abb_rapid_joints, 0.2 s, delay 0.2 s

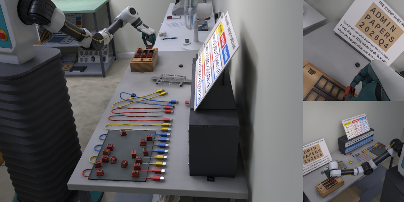R joints 44 11 60 -26 -90 65, 588 -427 963, 0 0 -100, 26 -97 0, 7, tips 15 32 124, 16 62 125, 7 45 63, -11 43 56, -22 42 51. Torso joints 403. Base. Camera -1062 -1176 1570, 80 37 -48, 39 -92 -7
MoveAbsJ [44.4,10.9,60.3,-26.0,-89.5,65.1], vmax, fine, tool0;
g_MoveTo 6.7;
Set_thumb [15.1,31.8,124.2];
Set_index [15.6,61.9,125.1];
Set_middle [6.6,45.0,62.8];
Set_ring [-10.6,42.5,56.0];
Set_little [-22.0,41.8,51.0];
Set_torso [402.5];
Set_base [0.0,0.0,0.0];

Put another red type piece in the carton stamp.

MoveAbsJ [43.6,10.9,59.9,-26.2,-88.5,66.3], vmax, fine, tool0;
g_MoveTo 0.0;
Set_thumb [16.2,40.5,121.8];
Set_index [16.7,54.0,122.8];
Set_middle [6.5,45.1,62.7];
Set_ring [-10.8,42.7,55.6];
Set_little [-21.5,41.9,51.2];
Set_base [0.1,0.1,0.0];
